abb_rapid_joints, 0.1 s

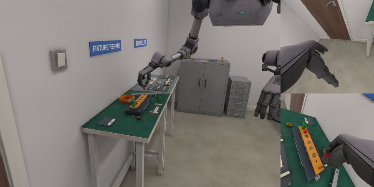R joints -26 24 106 -1 -43 36, 354 -419 137, 6 -2 -100, 95 -30 6, 7, tips 15 36 124, 21 57 125, 5 58 125, -12 43 56, -28 40 51. L joints -20 22 121 13 -63 12, 381 347 206, 0 0 -100, -100 0 0, 96, tips 15 12 123, 26 -105 124, 5 -106 125, -16 -106 122, -40 -102 103. Torso joints 680. Base. Camera 1158 557 476, -59 -75 -30, -79 62 1
T_ROB_R: MoveAbsJ [-26.1,24.3,106.2,-1.1,-43.2,36.1], vmax, fine, tool0;
T_ROB_R: g_MoveTo 6.7;
T_ROB_R: Set_thumb [15.5,35.7,123.5];
T_ROB_R: Set_index [21.3,56.9,124.9];
T_ROB_R: Set_middle [5.0,57.9,124.9];
T_ROB_R: Set_ring [-11.8,42.8,55.9];
T_ROB_R: Set_little [-27.8,40.3,50.5];
T_ROB_L: MoveAbsJ [-19.8,21.8,121.0,13.2,-62.9,12.4], vmax, fine, tool0;
T_ROB_L: g_MoveTo 96.0;
T_ROB_L: Set_thumb [15.0,12.0,123.1];
T_ROB_L: Set_index [25.9,-105.4,124.4];
T_ROB_L: Set_middle [5.0,-106.2,125.3];
T_ROB_L: Set_ring [-16.1,-106.3,121.7];
T_ROB_L: Set_little [-39.7,-102.0,103.2];
Set_torso [680.0];
Set_base [0.0,0.0,0.0];

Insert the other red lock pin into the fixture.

T_ROB_R: MoveAbsJ [-23.4,22.2,100.0,0.6,-38.5,31.0], vmax, fine, tool0;
T_ROB_R: g_MoveTo 0.0;
T_ROB_R: Set_thumb [18.3,59.6,113.6];
T_ROB_R: Set_index [20.3,44.1,119.8];
T_ROB_R: Set_middle [5.0,45.2,118.9];
T_ROB_R: Set_ring [-11.7,42.9,55.9];
T_ROB_R: Set_little [-27.6,40.4,50.5];
T_ROB_L: MoveAbsJ [-19.8,21.9,121.0,13.3,-62.9,12.5], vmax, fine, tool0;
Set_base [0.2,0.1,0.0];
